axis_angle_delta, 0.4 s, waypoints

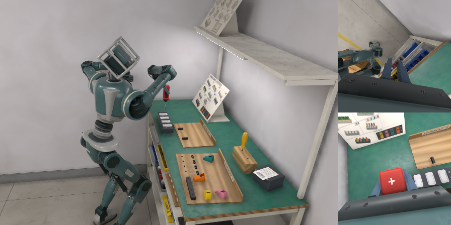R 510 43 225, 50 -28 -82, -50 -86 0, 42. L 318 329 181, 0 0 -100, 100 -3 0, 16. Base. Camera -826 -1495 997, 60 68 -42, 76 -64 5

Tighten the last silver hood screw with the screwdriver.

right position: -0.1 0.0 -0.9; gripper: 3.2
left position: 0.0 0.0 0.0
base: 0.0 0.0 0.0
